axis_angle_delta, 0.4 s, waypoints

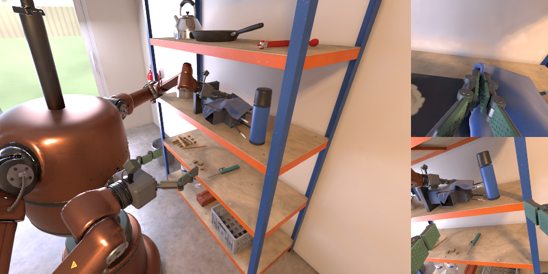R 487 -73 1097, 45 89 -7, 89 -45 -2, 138. L 590 555 1100, 81 46 -36, 50 -87 1, 4. Camera 659 -537 1455, -16 85 -49, 98 18 -1

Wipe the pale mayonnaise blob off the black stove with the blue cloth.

right position: 0.1 0.0 0.0
left position: -1.7 -1.7 -0.4; rotation: -0.11 0.92 0.37 0.9; gripper: 0.0
